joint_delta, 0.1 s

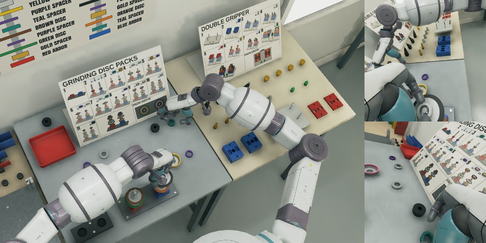R joints 112 57 -67 95 101 -68 -12, 785 -246 44, -14 12 -98, 65 76 0, 26, tips 24 26 133, 25 90 135, 9 55 93. L joints 143 38 -89 120 104 -63 27, 562 -56 149, -22 2 -98, -49 86 13, 13, tips 24 -35 133, 26 -80 135, 9 -56 79. Torso joints 280. Base. Camera 86 334 1676, 36 -33 -87, -50 -86 11

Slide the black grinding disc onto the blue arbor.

R497495496492471518533499t500500500i500500500m500500500 L490502491508482511505487t501486494i502513494m500501500
